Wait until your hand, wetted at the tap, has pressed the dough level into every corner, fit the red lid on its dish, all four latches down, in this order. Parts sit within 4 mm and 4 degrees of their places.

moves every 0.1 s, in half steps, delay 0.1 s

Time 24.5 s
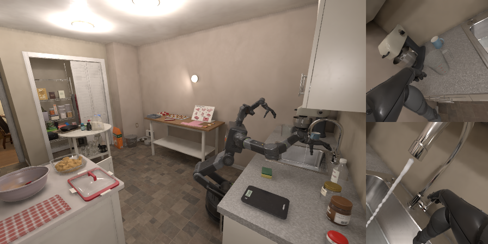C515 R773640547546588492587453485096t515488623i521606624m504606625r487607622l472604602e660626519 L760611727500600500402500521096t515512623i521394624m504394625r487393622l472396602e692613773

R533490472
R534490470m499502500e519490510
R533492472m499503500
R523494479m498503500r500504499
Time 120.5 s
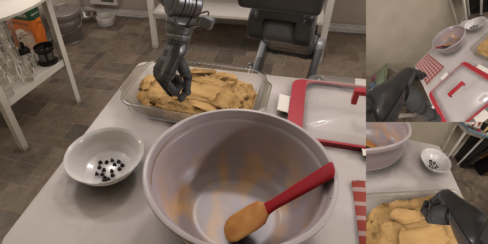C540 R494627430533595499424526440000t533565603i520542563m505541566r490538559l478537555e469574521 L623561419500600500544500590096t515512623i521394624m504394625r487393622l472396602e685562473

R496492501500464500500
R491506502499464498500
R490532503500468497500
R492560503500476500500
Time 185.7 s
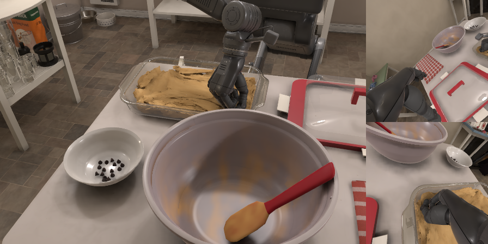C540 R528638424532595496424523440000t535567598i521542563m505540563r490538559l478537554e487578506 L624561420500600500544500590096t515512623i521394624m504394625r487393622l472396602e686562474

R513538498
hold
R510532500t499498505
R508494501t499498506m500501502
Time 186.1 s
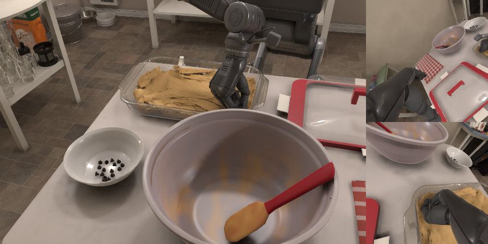C540 R528638423531595496423522440000t534567597i521542563m506540563r490538559l478537554e488578506 L624561420500600500544500590096t515512623i521394624m504394625r487393622l472396602e686562474

R508452501t499497507
R507446500t500496507
R502458503
R499486508t500500499m500499499
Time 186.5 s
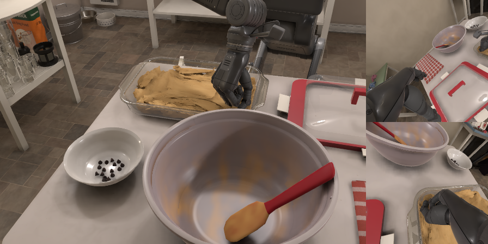C540 R530632422532595498424525440000t534564604i520542563m506541565r490538559l478537554e489575505 L624562418500600501544500590096t515512623i521394624m504394625r487393622l472396602e686562474

Rt500501498
hold
Rt500501498
hold
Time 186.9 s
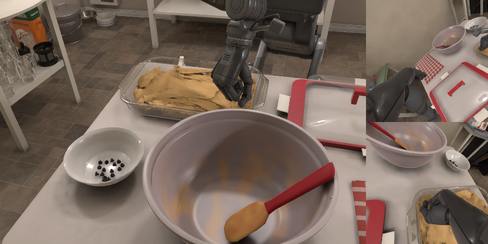C540 R530630423533594499424526440000t534564603i520542563m506540564r490538559l478537554e489574506 L624561419500600500544500590096t515512623i521394624m504394625r487393622l472396602e686562474

Rt500501499
hold
hold
hold
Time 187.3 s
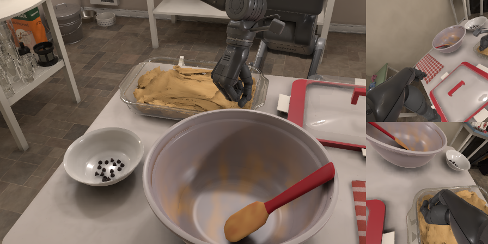C540 R530630423533594499424526440000t535565602i520542563m506540564r490538559l478537554e489574506 L624561419500600500544500590096t515512623i521394624m504394625r487393622l472396602e686562474

R476474521500506500500
R450454540500514500500
R428452557500526500500
R421476564502532499500
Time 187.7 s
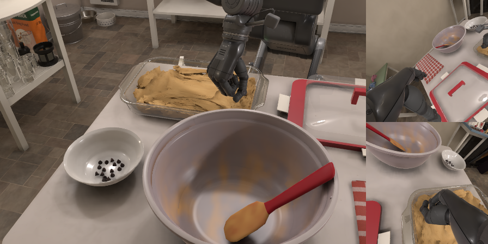C540 R525626426533595497422525443000t535565602i520542563m506540564r490538559l478537554e485572509 L624562419500600500544500590096t515512623i521394624m504394625r487393622l472396602e686562474

R418494564502536499500
R420512560500534500500
R439542548500528500500
R458570534500518500500
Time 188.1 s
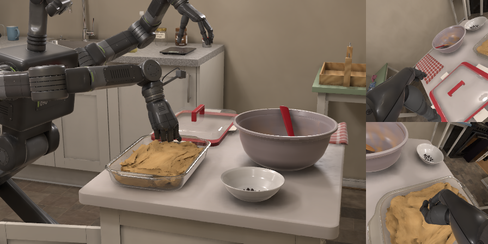C516 R492621628510594532537526411000t535565602i520542563m506540564r490538559l478537554e411567592 L512558742500600500411500545096t515512623i521394624m504394625r487393622l472396602e458559804

R483584475500508503500
R493576480
R495554484
R493544480m500501501e495516494
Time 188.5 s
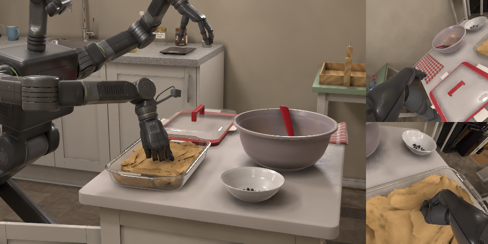C516 R488633622513594530529526408000t535565601i520542563m506540563r490538559l478537554e408573588 L512558742500600500411500545096t515512623i521394624m504394625r487393622l472396602e458559804

R493542475e494512492
R494540472504502505500
R492540470t498501502
R492538470t498502503m500502503
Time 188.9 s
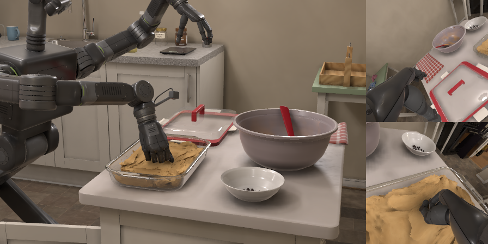C516 R487634621515595529531523408000t536564600i520542563m505539562r490537557l478537554e407572587 L511559743500600500411500545096t515512623i521394624m504394625r487393622l472396602e458559804

Rt497502503
R493530478m500502504
R494492479t496503502m500502505r500501503
R499452476
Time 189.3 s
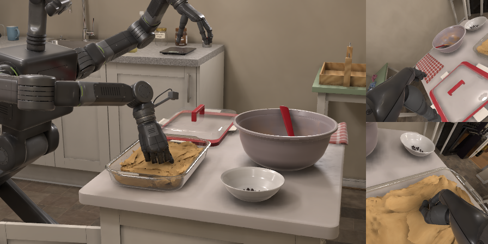C516 R487634619515595528531523408000t536564602i521542563m505539562r490537557l478537554e406573586 L511558743500600500411500545096t515512623i521394624m504394625r487393622l472396602e458559804

R521440461m500502504
R544450456t499502499m500500499r500500499
R548496458t501500499m500499498
R540532467
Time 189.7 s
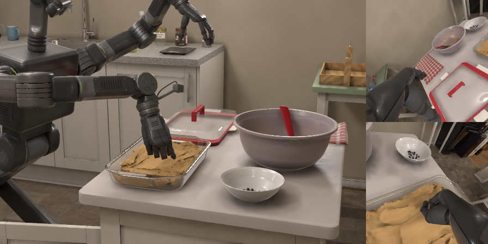C516 R491626612513594530528526408000t533565605i520542563m505542566r490538560l478537554e406569586 L512558741500600500411500546096t515512623i521394624m504394625r487393622l472396602e458559804

R520558474t501500498
R504562479t500501498
R493548480t500501498
R489544476
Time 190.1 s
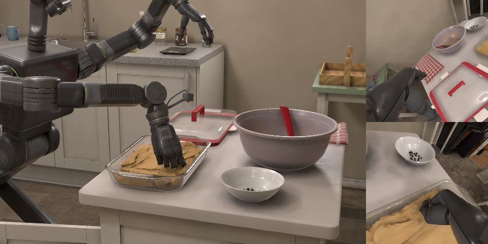C516 R497633608513594530529526408000t535564601i520542563m505540564r490538559l478537554e408574588 L512558742500600500411500545096t515512623i521394624m504394625r487393622l472396602e458559804

R491540472
R490538470t498502502
R488538469r500500502
R488538469t497503503
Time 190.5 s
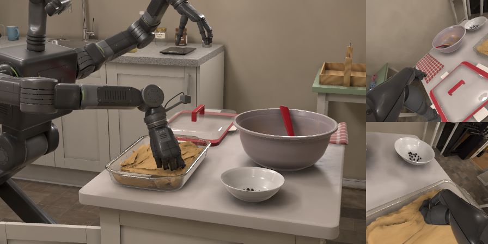C516 R496634606515595529531523408000t536564600i521542563m505540563r490537557l478537554e407574587 L511558743500600500411500545096t515512623i521394624m504394625r487393622l472396602e458559804

hold
R490530475t496504503m501501501
R490490477r499502503
R489454479t495504502
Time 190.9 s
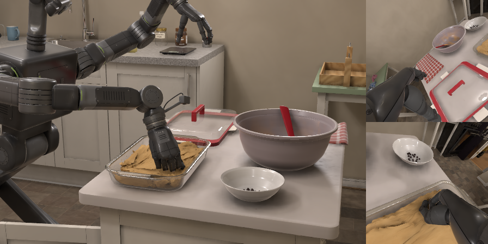C516 R496634604515595528531523408000t536564602i521542563m505540563r490536557l478537554e406575586 L511558743500600500411500545096t515512623i521394624m504394625r487393622l472396602e458559804

R480462475
R473492481t499501500r500500499
R473538485t501499499m499500500
R486556488
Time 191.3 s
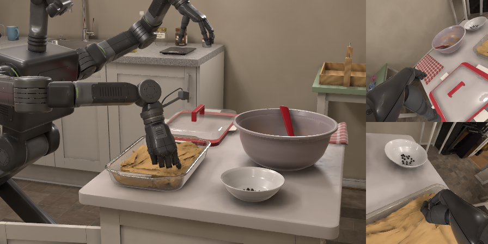C516 R492630599513595530529526408000t533565605i520542563m506541564r490538560l478537554e403572584 L512558741500600500411500546096t515512623i521394624m504394625r487393622l472396602e458559804

R496550485
R498542481t500500499
R497538477
R496536475t499501500
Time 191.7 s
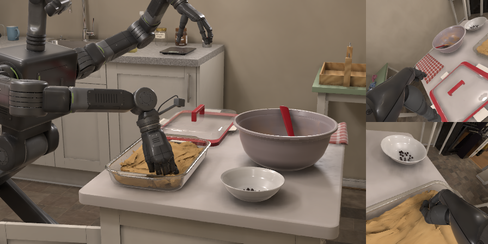C516 R491635598515594529530524408000t535565601i520542563m505540562r490538559l478537554e402575583 L511558743500600500411500545096t515512623i521394624m504394625r487393622l472396602e458559804

R496534475m501501503
R496534475t499502501
Rt499503501m501502504r500500501
R495526481
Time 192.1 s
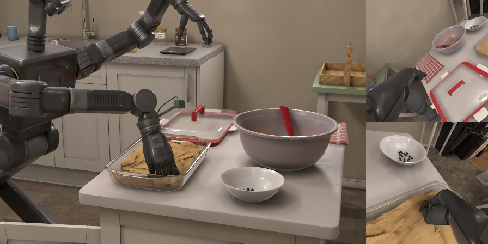C516 R492635596515595529531523408000t535564601i520542563m505539562r490537558l478537554e401575582 L511558743500600500411500545096t515512623i521394624m504394625r487393622l472396602e458559804

R497486482t498503501m500502505
R495446484t498503501
R497444487m500502504
R497460500t500502499m500501501
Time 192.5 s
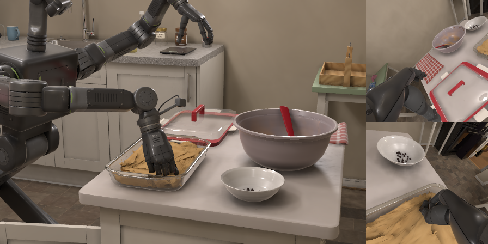C516 R491632594513595529529524407000t534565603i520542563m506540565r490537559l478537554e401574582 L512559742500600500411500545096t515512623i521394624m504394625r487393622l472396602e458559804

Rt500500499m500500498
Rm500499498
Rm500499498
hold
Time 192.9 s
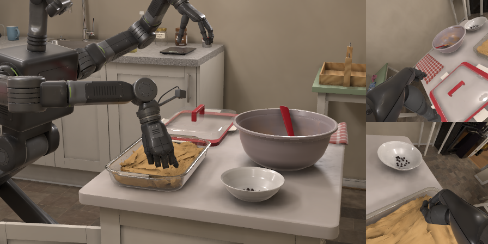C516 R491627594513594530529526408000t534565603i521542563m506541565r490537559l478537554e400571582 L512558742500600500411500545096t515512623i521394624m504394625r487393622l472396602e458559804

R498502497
hold
hold
hold
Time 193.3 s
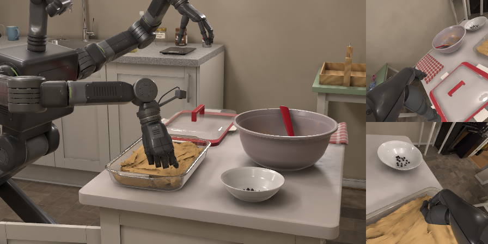C516 R491627594513594530529526408000t534565603i521542563m506540564r490537559l478537554e400571582 L512558742500600500411500545096t515512623i521394624m504394625r487393622l472396602e458559804

R499500498
hold
hold
R476474501500514500500
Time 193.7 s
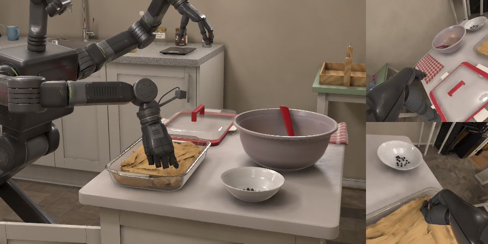C516 R491627594513594530529526408000t534565603i521542563m506540564r490537559l478537554e401571582 L512558742500600500411500545096t515512623i521394624m504394625r487393622l472396602e458559804

R457452503500528500500e481466492
R446452502500538500500
R450476501500542500500
R453496501501544502500
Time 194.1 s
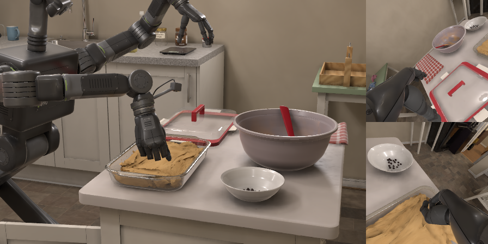C516 R486621594517594528515526405000t534565603i521542563m506540564r490537559l478537554e397567581 L512558742500600500411500545096t515512623i521394624m504394625r487393622l472396602e458559804

R456506501501544502500
R460530501501538502500
R466556501500532500500
R474580502500520500500
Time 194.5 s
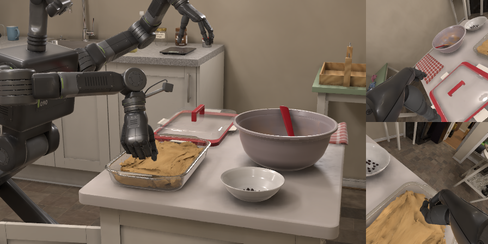C516 R478622594524594523488526404000t534565603i521542563m506540564r490537559l478537554e395566579 L512559742500600500411500545096t515512623i521394624m504394625r487393622l472396602e458559804

R480586503
R482566503
R478540504
R475534504
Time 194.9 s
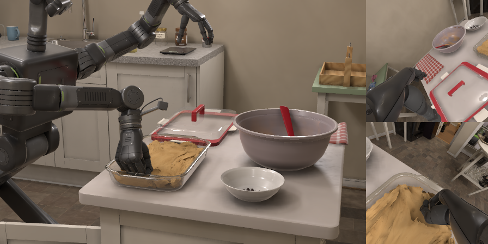C516 R474634595528594519480525405000t535566600i521542563m506540563r490537559l478537554e395572578 L511558742500600500411500545096t515512623i521394624m504394625r487393622l472396602e458559804

R476532501
R476530501
R476528501t496498505
R478528501m500501502
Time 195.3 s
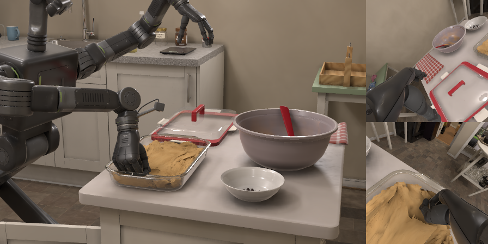C516 R472635596528594518480524405000t537567598i521542563m505540563r490537559l478537554e394573577 L512559742500600500411500545096t515512623i521394624m504394625r487393622l472396602e458559804

R481520502t495497506
R483480501
R484442499t494496507r500501500
R489438499t494496506m501502502
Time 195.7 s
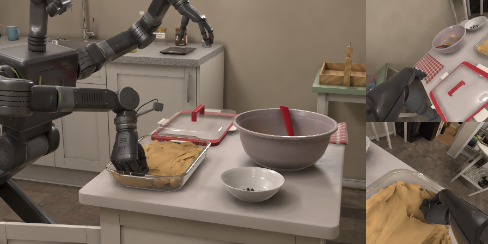C516 R471635596526595519480524405000t537567600i521542563m505540563r490537559l478537554e393572577 L512559742500600500411500545096t515512623i521394624m504394625r487393622l472396602e458559804

R496460501t499500500m500501500
Rt501502498m500500499
Rt502502497m500499499
hold
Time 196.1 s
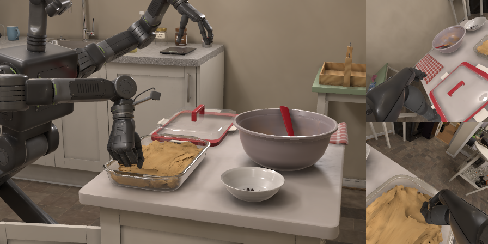C516 R469627596526594520479526406000t533563604i520542563m505541564r490538559l478537554e391569577 L511558742500600500411500545096t515512623i521394624m504394625r487393622l472396602e458559804

R499498498t501502498
hold
R499494498t500501499
hold
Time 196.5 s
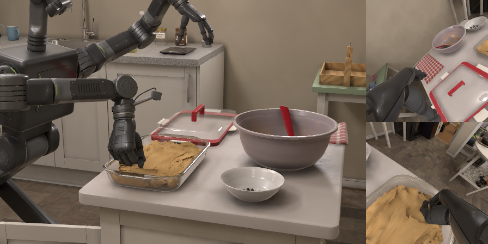C516 R470627596526594521479526406000t535565603i521542563m506540564r490538559l478537554e391569577 L512559742500600500411500545096t515512623i521394624m504394625r487393622l472396602e458559804

hold
hold
hold
R495474494500490500500
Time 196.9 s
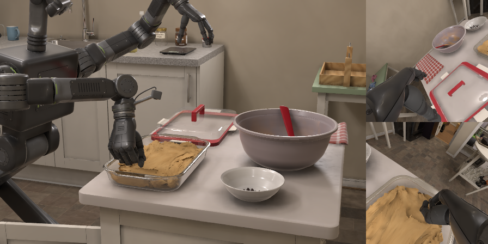C516 R470627596526594521479526406000t535565603i521542563m506540564r490538559l478537554e391569577 L512559742500600500411500545096t515512623i521394624m504394625r487393622l472396602e458559804

R493450488500480500500e477474493
R491448479500468500500r500499500
R490468475500462500500
R491486472500458500500
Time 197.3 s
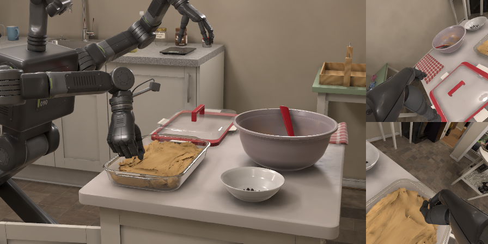C516 R469620594524594523490526404000t535565603i521542563m506540564r490538559l478537554e388565576 L512558742500600500411500545096t515512623i521394624m504394625r487393622l472396602e458559804

R492488473500458500500
R490490475500458500500
R490490475500460500500
R489492473499460498500
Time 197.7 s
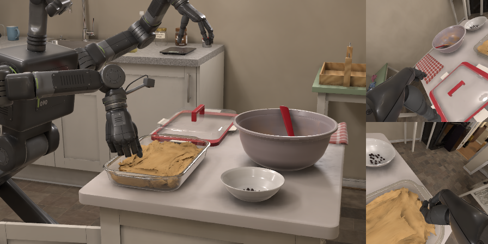C516 R467618589516594529517526405000t535565603i521542563m506540564r490537559l478537554e381566572 L512559742500600500411500545096t515512623i521394624m504394625r487393622l472396602e458559804

R491492472500458497500
R490492475502458499500
R490492475500458500500
R492494476500460500500
